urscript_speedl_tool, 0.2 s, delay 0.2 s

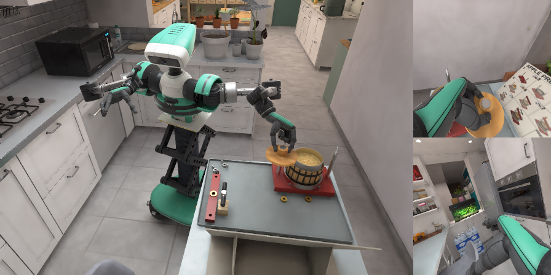R -349 512 879, 34 43 -84, -81 -32 -49, 96, tips 15 -12 123, 21 106 124, 4 106 125, -13 107 122, -28 104 102. L 272 561 696, -10 72 -69, -99 0 14, 18, tips 15 -22 124, 15 -67 125, 7 -45 63, -10 -43 56, -22 -42 51. Base. Camera 826, 0 59 81, 100 0 0

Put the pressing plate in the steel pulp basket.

speedl(in_tool([0.000, 0.000, 0.000, 0.00, 0.00, 0.00]), a=5) # right
rq_move(0) # right
set_thumb([0.000, 0.000, 0.000]) # right
set_index([0.000, 0.000, 0.000]) # right
set_middle([0.000, 0.000, 0.000]) # right
set_ring([0.000, 0.000, 0.000]) # right
set_little([0.000, 0.000, 0.000]) # right
speedl(in_tool([-0.090, -0.172, -0.108, 0.00, 0.00, 0.00]), a=5) # left
rq_move(248) # left
set_thumb([0.000, 0.000, 0.000]) # left
set_index([0.000, 0.000, 0.000]) # left
set_middle([0.000, 0.000, 0.000]) # left
set_ring([0.000, 0.000, 0.000]) # left
set_little([0.000, 0.000, 0.000]) # left
set_base([0.000, 0.000, 0.00])
